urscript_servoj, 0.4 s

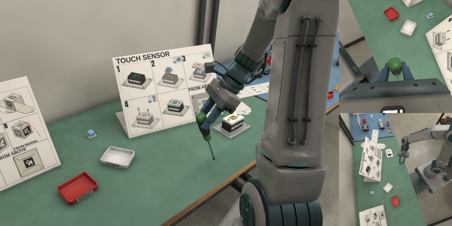R joints 46 11 -10 125 37 62 -133, 346 -218 180, 32 43 -84, 80 -60 0, 33. Torso joints 460. Base. Camera 29 374 636, 50 -67 -54, -79 -61 2
servoj([0.8091, 0.1988, -0.1782, 2.1823, 0.6530, 1.0784, -2.3191])
rq_move(179)
set_torso([0.460])
set_base([0.000, 0.000, 0.0000])

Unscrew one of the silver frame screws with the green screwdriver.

servoj([0.9178, 0.2874, -0.1846, 2.1873, 0.8381, 1.2151, -2.5056])
rq_move(194)
set_base([0.000, 0.000, 0.0002])
